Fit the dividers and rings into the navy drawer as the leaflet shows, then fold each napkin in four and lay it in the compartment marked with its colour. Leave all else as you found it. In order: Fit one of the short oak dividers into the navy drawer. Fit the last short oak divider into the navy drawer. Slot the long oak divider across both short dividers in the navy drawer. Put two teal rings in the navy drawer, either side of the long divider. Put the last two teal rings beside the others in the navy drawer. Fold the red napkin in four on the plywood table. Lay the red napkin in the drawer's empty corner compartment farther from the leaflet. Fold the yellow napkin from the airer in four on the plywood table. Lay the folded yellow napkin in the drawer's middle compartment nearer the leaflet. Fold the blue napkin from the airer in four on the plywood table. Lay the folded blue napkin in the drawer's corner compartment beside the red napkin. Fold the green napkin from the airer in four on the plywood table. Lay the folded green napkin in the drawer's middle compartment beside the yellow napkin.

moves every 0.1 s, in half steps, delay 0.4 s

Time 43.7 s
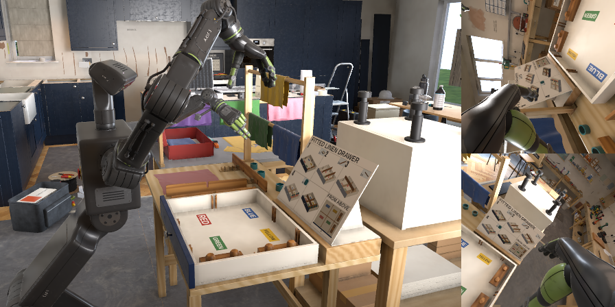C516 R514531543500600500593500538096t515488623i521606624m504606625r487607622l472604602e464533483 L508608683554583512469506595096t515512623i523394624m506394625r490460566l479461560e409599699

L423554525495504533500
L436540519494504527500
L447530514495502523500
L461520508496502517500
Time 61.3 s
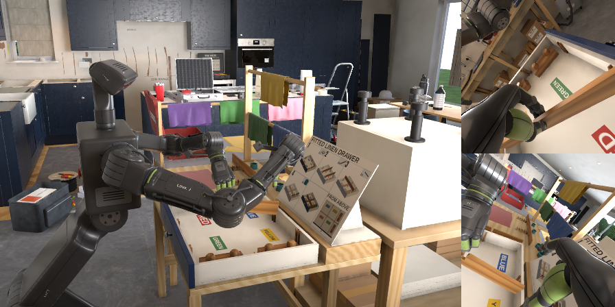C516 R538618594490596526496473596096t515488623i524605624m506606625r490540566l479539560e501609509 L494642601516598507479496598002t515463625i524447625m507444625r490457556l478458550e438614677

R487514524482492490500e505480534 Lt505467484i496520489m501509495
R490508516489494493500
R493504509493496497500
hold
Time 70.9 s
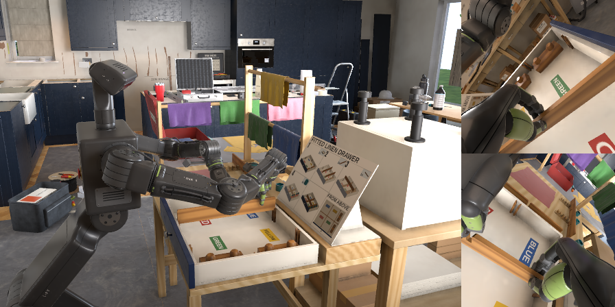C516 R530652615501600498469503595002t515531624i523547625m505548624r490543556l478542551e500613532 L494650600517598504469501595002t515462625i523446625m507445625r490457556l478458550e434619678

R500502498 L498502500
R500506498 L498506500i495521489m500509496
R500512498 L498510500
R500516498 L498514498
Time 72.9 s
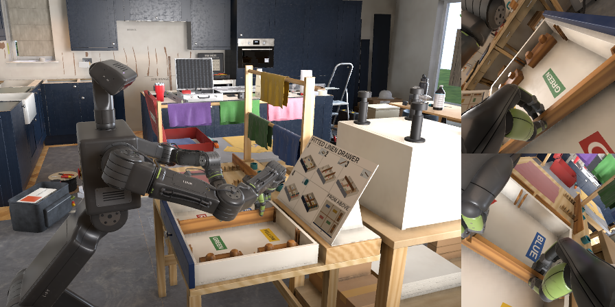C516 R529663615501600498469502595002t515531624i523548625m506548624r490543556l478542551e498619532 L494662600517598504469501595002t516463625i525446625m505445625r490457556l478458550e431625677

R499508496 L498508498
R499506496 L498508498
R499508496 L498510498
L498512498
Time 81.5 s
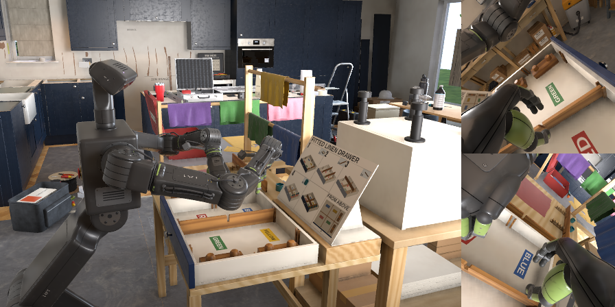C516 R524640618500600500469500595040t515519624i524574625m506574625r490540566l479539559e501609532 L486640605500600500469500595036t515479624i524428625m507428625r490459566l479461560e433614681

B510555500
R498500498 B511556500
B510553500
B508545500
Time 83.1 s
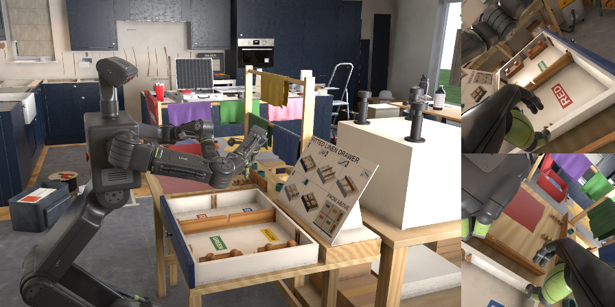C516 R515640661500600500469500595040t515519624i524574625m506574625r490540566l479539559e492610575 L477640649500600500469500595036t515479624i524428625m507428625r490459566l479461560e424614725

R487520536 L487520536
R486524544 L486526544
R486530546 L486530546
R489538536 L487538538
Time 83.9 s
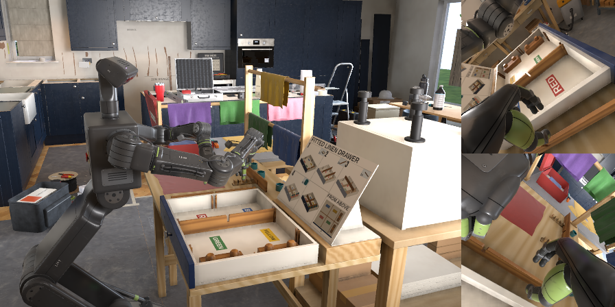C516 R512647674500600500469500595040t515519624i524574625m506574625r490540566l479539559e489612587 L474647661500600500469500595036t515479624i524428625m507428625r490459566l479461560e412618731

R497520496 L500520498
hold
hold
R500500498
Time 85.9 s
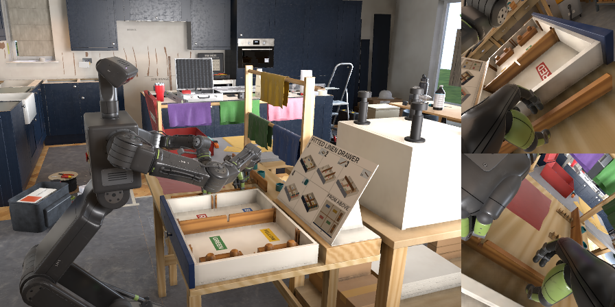C516 R511664676500600500469500595040t515519624i524574625m506574625r490540566l479539559e486619589 L473664664500600500469500595036t515479624i524428625m507428625r490459566l479461560e408624730

hold
hold
hold
Rt500504500i500496500m500496500 Lt500495500i500505500m499504500
hold
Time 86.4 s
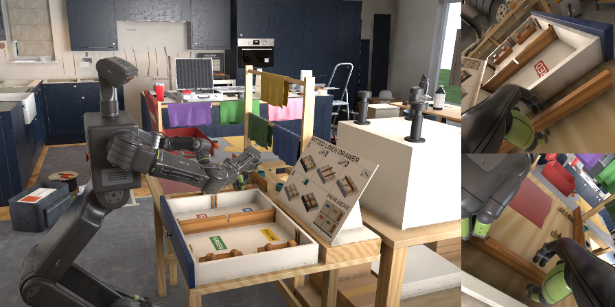C516 R511665676500600500469500595040t515519624i524574625m506574625r490540566l479539559e486620589 L473665664500600500469500595036t515479624i524428625m507428625r490459566l479461560e408625730

Rt500504500i500496500m500496500 Lt500495500i500505500m500504500
Rt500503500i500496500m500496500 Lt500496500i500505500m500504500
Rt500503500i500496500m500496500 Lt500496500i500505500m500504500
Rt500503500i500496500m500496500 Lt500496500i500505500m500504500
Rt500503500i500496500m500496500 Lt500496500i500505500m500504500
Rt500503500i500496500m500496500 Lt499496500i500505500m500504500
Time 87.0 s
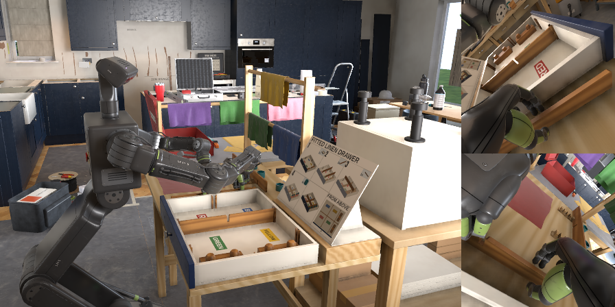C516 R511665676500600500469500595032t515523624i524570625m506570625r490540566l479539559e486620589 L473665664500600500469500595026t515474624i524433625m506432625r490459566l479461560e408625730

Rt500504500i500496500m500496500 Lt499496500i500505500m500504500
Rt500498500i500496500m500496500 Lt500496500i500505500m500504500
Ri500496500m501496500 Lt500496500i500505500m500504500
Ri500496500m501496500 Lt500496500i500506500m500505500
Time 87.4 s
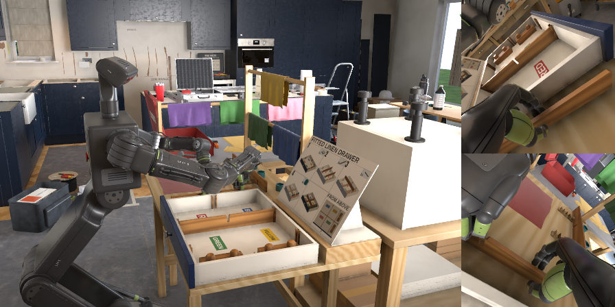C516 R511665676500600500469500595024t515526624i524565625m506565625r490540566l479539559e486620589 L473665664500600500469500595016t516469624i524439625m506437625r490459566l479461560e408625730

Ri500496500m500496500 Lt500501500i500501500m500505500
Ri500495500m500495500 Lt500501500m500505500
Ri500495500m500495500 Lt500498499i499501499m500501500
Ri500495500m500495500 Lt501484495i498509497m500504497r500500499l500500499
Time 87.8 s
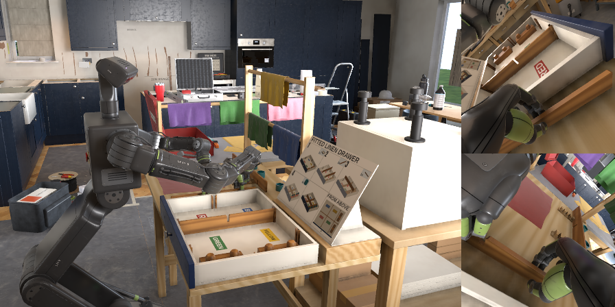C516 R511665676500600500469500595019t515526624i524560625m506560625r490540566l479539559e486620589 L473665664500600500469500595007t515465625i524444626m506442625r490459566l479461560e408625730

Ri499500500m500495500 Lt503472489i497515494m499510494r500500497l501500497
Rt500510498i499496498m499497498r500500499l500500499 Lt505465484i496519492m499515491
Rt501522494i498491496m499493495r500500497l500501498 Lt504467484r500500497l501499497
Rt500504501i500497501m500500501r500500501l501500500 Lr500500497l501500497
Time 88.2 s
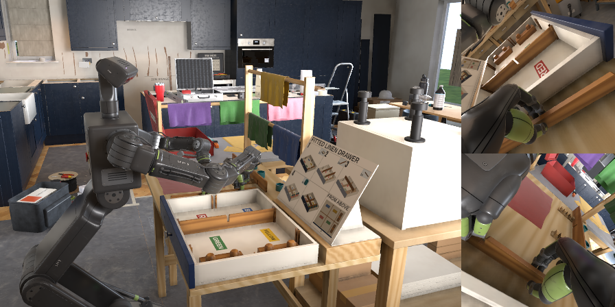C516 R511665676500600500469500595015t515525624i524555626m507554625r490540566l479539559e486620589 L473665664500600500469500595006t515466625i524445626m506445626r490459566l479461560e408625730

Rt501504500i499499500m500497500r500500501 Lt505468484i500519491l500500498
Rt502516495i498492496m499491496r500500499l500500499 Li501519491r500500497l500500498
Rt503529487i496486491m499486490r500500497l500500497
Rt503530487r500500497 Li496517492r500499497l500499498
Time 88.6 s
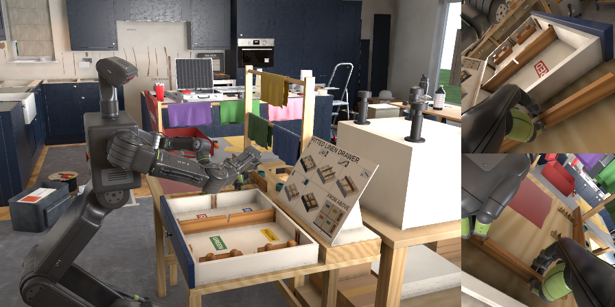C516 R511665676500600500469500595004t515532623i523551624m506551624r490540564l478539558e486620589 L473665664500600500469500595002t514463624i518447626m508446625r490460562l479461556e408625730

Rt503531486i497484492m499484491r500500497l501501497
Rt504530487r500500497
Rl501501498 Li499519491r499499498l500499499
Rt502531487i496485494r500500497l500500498
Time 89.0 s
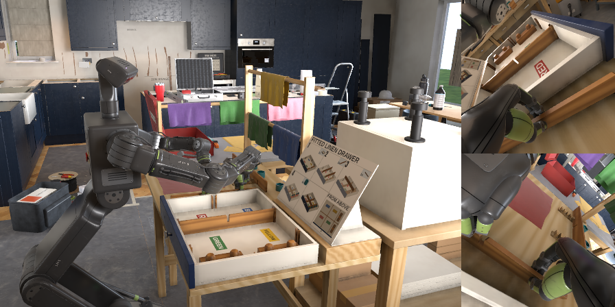C516 R511665676500600500469500595002t515533623i519550624m505550624r490540563l479539557e486620589 L473665664500600500469500595002t515463624i523447626m509446624r490459559l479460553e408625730

hold
Rt502532486i495486493r500501497l500500498 Li496517492m496515492r500499499l500499499
hold
R501502496 Li494515493
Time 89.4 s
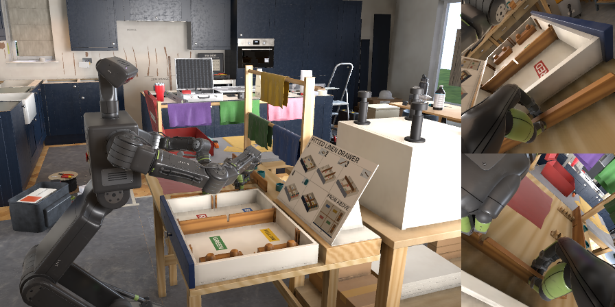C516 R511665676500600500469500595002t517532624i524549624m506549624r490540560l479540554e486620589 L473665663500600500469500595002t515463624i522447626m509446624r490458557l478459552e408625730

R501502496t502532486r499501499l500501499 Li492513494r500499500
hold
Lt505466483i493515493
Rr500502499l500501499
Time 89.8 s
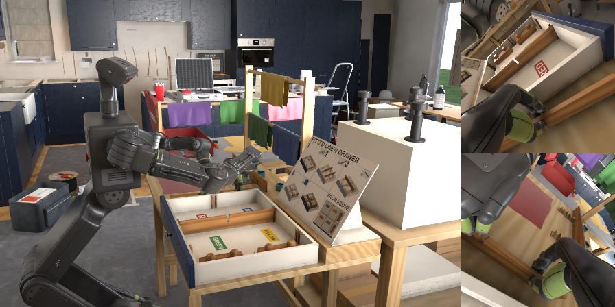C516 R511665676500600500469500595002t516532624i522549625m507549625r490541557l479540552e486620589 L473665664500600500469500595001t516464624i529448625m509447624r490457556l478458551e408625730

hold
R500498498 L500496498t506467484i498519491m496515491
R498490498 L500490498
R498480498 L500480498
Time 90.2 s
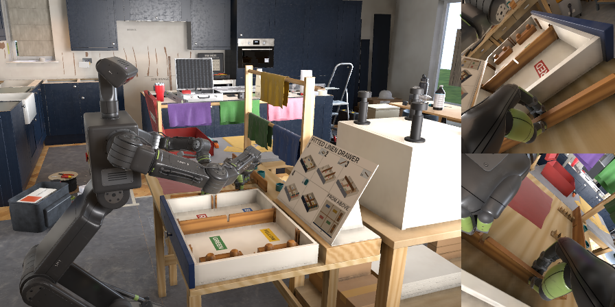C516 R511665676500600500469500595002t516532624i522549625m507549625r490542556l478541551e486620589 L473665664500600500469500595002t515463624i523447626m509446625r490457556l478458551e408625730

R498472498 L498472498i496517493m500513493
R499462496e510478497 L498462498
R500454498e512472496 L499454496i494515493
R500448498 L499450496
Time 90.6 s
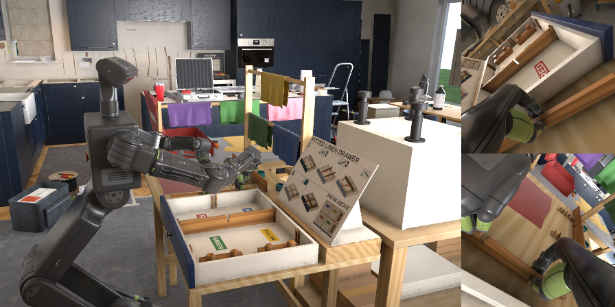C516 R511664676500600500469500595002t516532624i522549625m507549625r490543556l478542550e486619588 L473663664500600500469500595002t515464624i523447626m505446625r490457556l478458551e408624730

R500448498 L497448496
R498448498 L498448498i495517492m498514492e511470507
R498450498t501531486i497486493 L500450498
R499458496 L500458498
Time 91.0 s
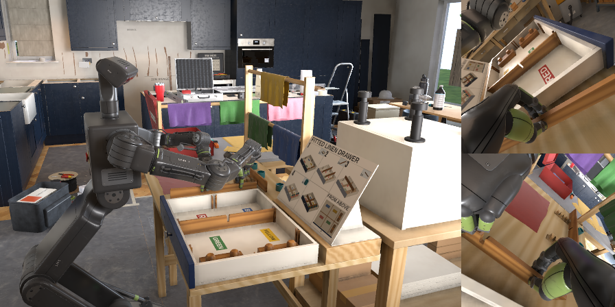C516 R511654676500600500469500595002t516532624i522549625m507549625r490543556l478542550e488614588 L473653663500600500469500595002t515463624i524447626m507446625r490457556l478458551e410620731

R499468496 L499468496i491514493m504511494
R498476498i494488494 L500476498
R498482498 L500482498i492516492m503512493
R500490498 L500490498t505468484i496519491m500514492
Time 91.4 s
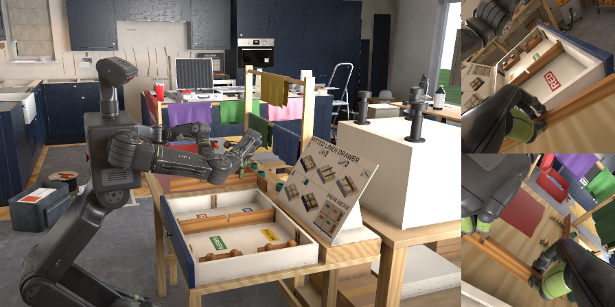C516 R511644676500600500469500595002t516532624i525549625m506549625r490543556l478542550e490609588 L473644664500600500469500595002t515464624i529449625m501447624r490457556l478458551e412615732

Ri498486493
Li492517492
R500500498
Rt500532486i495489494
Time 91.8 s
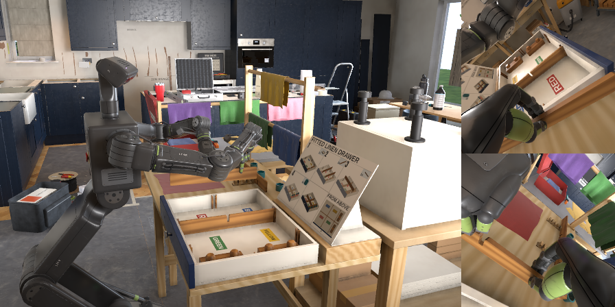C516 R511639676500600500469500595002t515532624i520550625m506549625r490543556l478542550e490607588 L473639664500600500469500595002t516463624i526447626m506446625r490457556l478458551e413613732

hold
B499497500
B498486500
L497500494 B495472500
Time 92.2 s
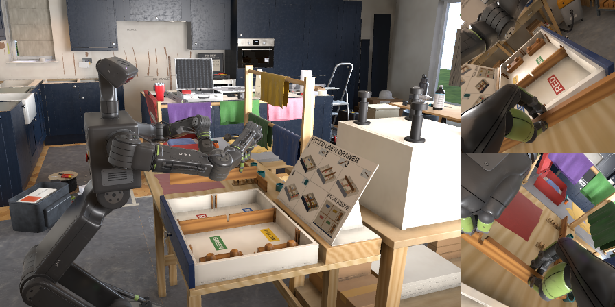C516 R511639676500600500469500595002t517532624i526549624m507548625r490543556l478542550e490607588 L473639664500600500469500595002t517464624i528448626m506446624r490457556l478458551e413613732

B493458500
B491448499
Li491518491m499513493 B490443499
Ri494487494 B490442499
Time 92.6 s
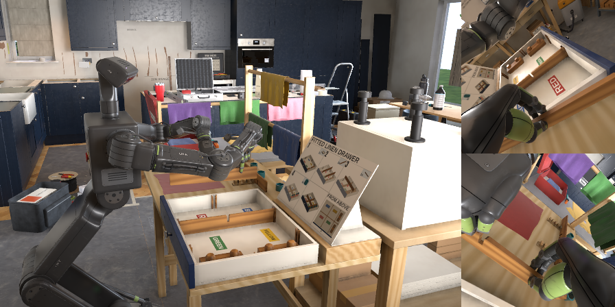C516 R513639669500600500469500595002t516532624i526550624m507548625r490543556l478542550e491607582 L475639657500600500469501595002t517464624i528448626m506446624r490457556l478458551e415613727

B491446500
B492453500
B494464500
B496478500
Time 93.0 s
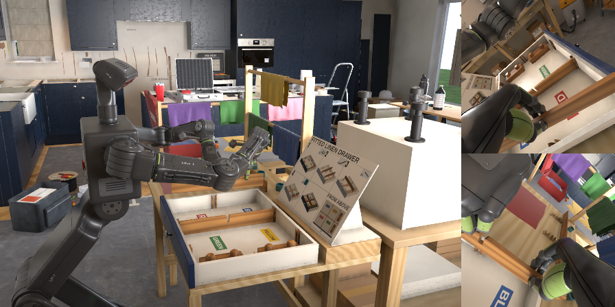C516 R518639646500600500470500595002t516532624i525550624m507549625r490543556l478542550e496607559 L480639634500600500469500595002t516463624i525447626m508446624r490457556l478458551e420613703

hold
hold
hold
hold
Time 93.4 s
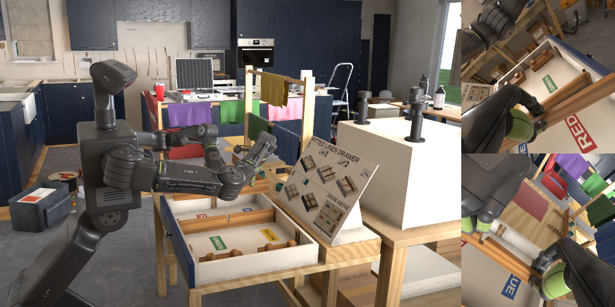C516 R521639630500600501469499595002t516532624i524550625m507549625r490543556l478542550e500607543 L483639617500600500469499595002t516463624i525447626m508446624r490457556l478458551e423613687

hold
hold
hold
R501500490 L501500490
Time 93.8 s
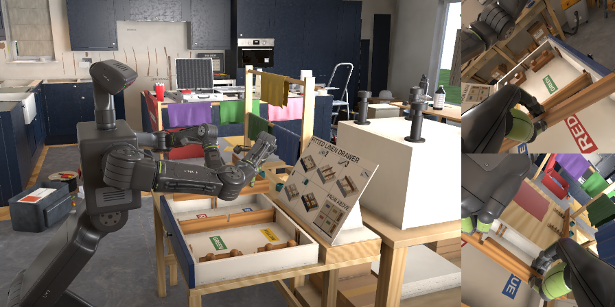C516 R521639631500600500469500595002t516532624i524550625m507549625r490543556l478542550e500607544 L483639619500600500469500595002t516463624i525447626m508446624r490457556l478458551e423613688

R503500479 L505500479
R508502469 L508502469
R511502462 L510502460
R513502452 L513502450
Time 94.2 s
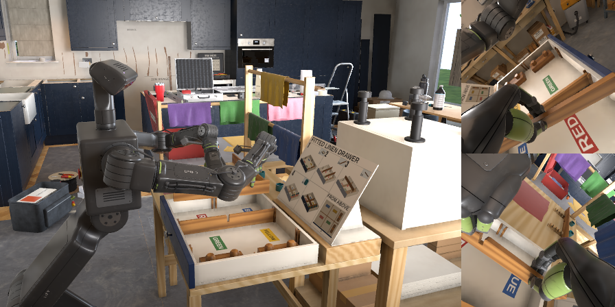C516 R521639630500600500469500595002t516532624i524550625m507549625r490543556l478542550e500607543 L483639618500600500469500595002t516463624i525447626m508446624r490457556l478458551e424613687

R516502443 L516502439
R517502435 L519500433
R519500433 L518500429
R518500431 L520502428
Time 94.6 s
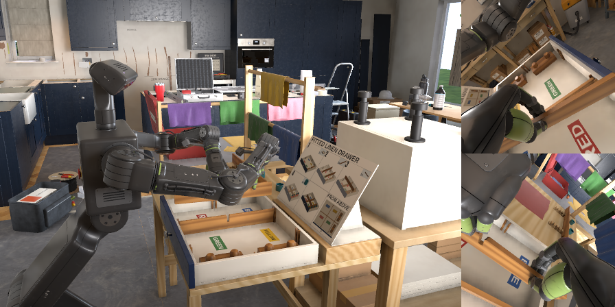C516 R524639621500600500469500595002t516532624i524549625m507549625r490543556l478542550e501609536 L486639608500600500469500595002t516463624i525447626m508446624r490457556l478458551e430614683

R518502431 L520502428
R519502433 L518502429
R519502433e499498452 L520500430
R519500433e499492450 L520502430
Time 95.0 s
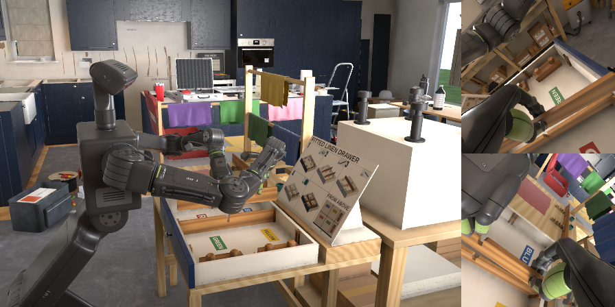C516 R528639608500600500469500595002t515532624i524549625m507549625r490543556l478542550e502611525 L491639595500600500469500595002t516463624i525447626m508446624r490457556l478458551e440614674

R519500433 L518502429
R519502433500498500500t502532486m498484490 L518502431
R519502433 L518500431
R519500433 L520500430e530484441
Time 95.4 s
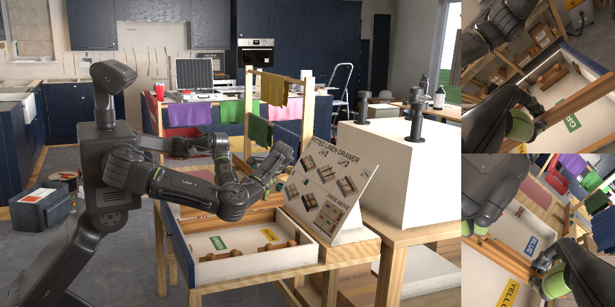C516 R533639594500600500469500595002t515532624i524549625m507549625r490543556l478542550e502611513 L495639580500600500469500595002t516463624i525447626m508446624r490457556l478458551e449614662

R519500433 L520500430e528478441
R517504435 L517502435e525470448
R516506443 L516504441e522460456
R510512460 L512512458500498498500e516466469
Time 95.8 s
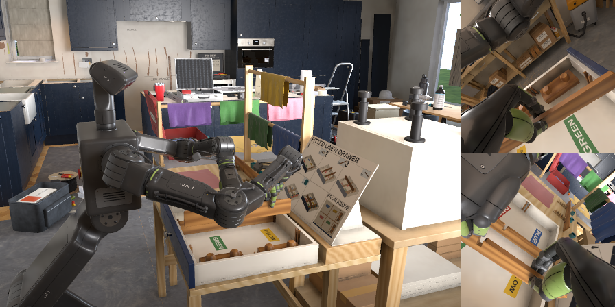C516 R538639577500600501468499595002t515532624i524549625m506549625r490543556l478542550e500611504 L501639563499600500469500595002t516463624i525447626m508446624r490457556l478458551e456612649

R505518479 L507520477e508476487
R501518492 L501518492e504484497
R498514498 L498512500e502488502
R496512501 L498510500e501488504
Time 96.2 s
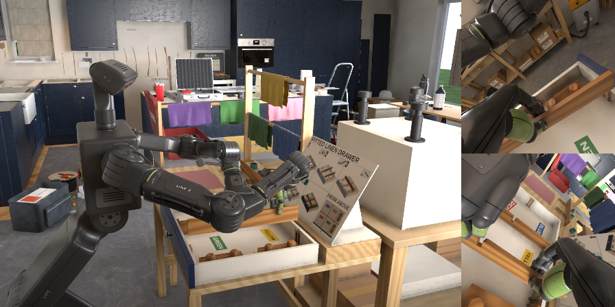C516 R541641567500600501468499595002t515532624i524549624m506549625r490543556l478542550e498610497 L504640552500600501469499595002t516463624i525447626m508446624r490457556l478458551e461605640

R496510501 L498510500e499490506
L498506502
R498502502
hold
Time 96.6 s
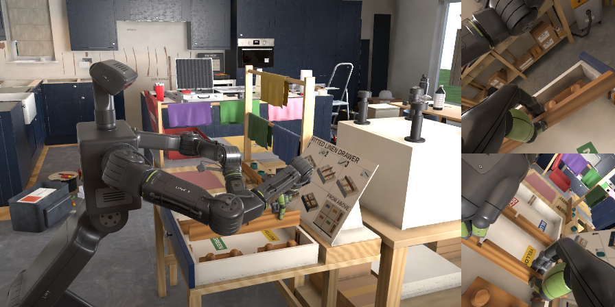C516 R541644566500600500468500595002t515532624i524549625m506549625r490543556l478542550e498612497 L504644551500600500468500595002t516463624i525447626m508446624r490457556l478458551e461602640

hold
hold
hold
R496500503
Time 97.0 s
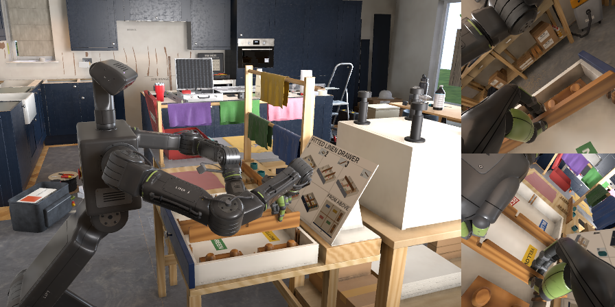C516 R542644566500600500468500595002t515532624i524549625m506549625r490543556l478542550e498612497 L504644551500600500468500595002t516463624i525447626m508446624r490457556l478458551e461601640

R495498505 L496500503i494520490m497512494
hold
Rt504532486i495487493m498483489
L498500502
hold
R498502500 L498502502
R498506498 L500506500t505467484m499511495e502494498
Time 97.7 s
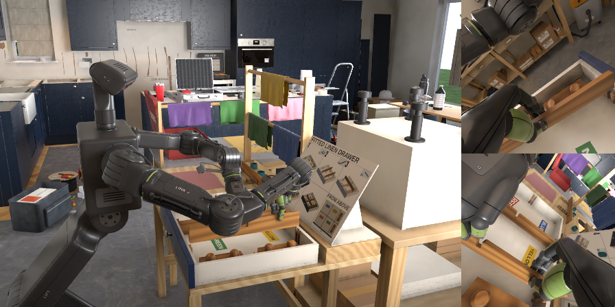C516 R541644566500600500468500595002t515532624i525549624m506549625r490543556l478542550e498612497 L504644551500600500468500595002t516463624i524447626m507446625r490457556l478458551e461601640

R498510498 L500508500e502488500
R498512498 L498510500e502488500
R496514499 L498512500e500490502
R496514501 L498512500
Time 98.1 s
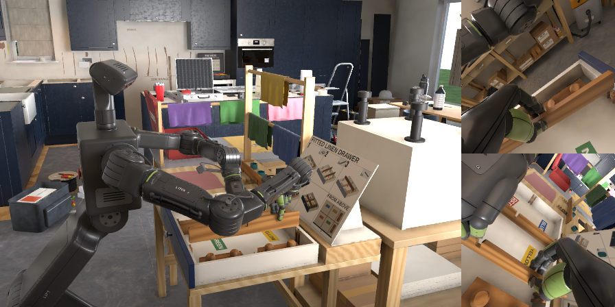C516 R541644566500600500469500595002t516532624i527548624m507548625r490543556l478542550e498612497 L504645551500600500468500595002t516463624i524447626m506446625r490457556l478458551e461601640

R496514501i493486493 L498512500
R496514501 L498514502
R498514500 L498514502
R498512500t505532486i498487494 L498512500
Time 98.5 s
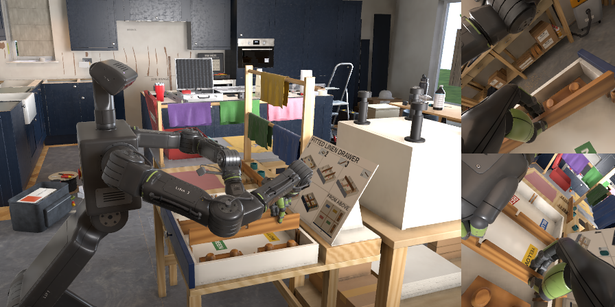C516 R541647566500600501469499595002t516532624i527548624m507548625r490543556l478542550e497613497 L504647551500600500468500595002t516463624i524447626m507446625r490457556l478458551e461599640

R498512500 L498514500
R496510501 L498514502
R496508501 L498510502
Ri493486493
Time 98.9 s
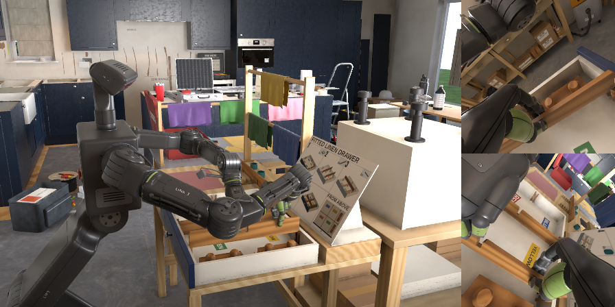C516 R541650566500600500468500595002t515532624i520549624m507549625r490543556l478542550e497614497 L504649551500600500468500595002t516463624i524447626m507446625r490457556l478458551e461601640

hold
hold
Ri498487494 L498500502
R498502500 L498502502
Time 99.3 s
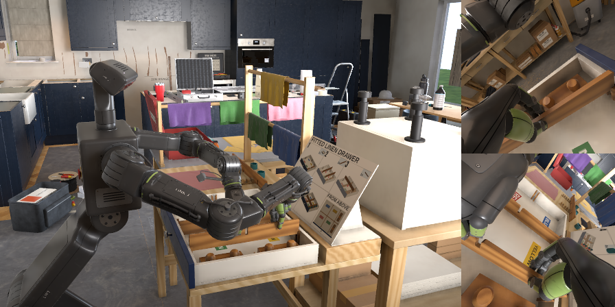C516 R542652566500600500469500595002t516532624i526548624m507548625r490543556l478542550e497615497 L504652551500600500468500595002t516463624i524447626m507446625r490457556l478458551e461602640

R498508500 L498506502
R498512500 L498512502t504468484m498511494
R498514500 L498516502
R496516501 L498516502
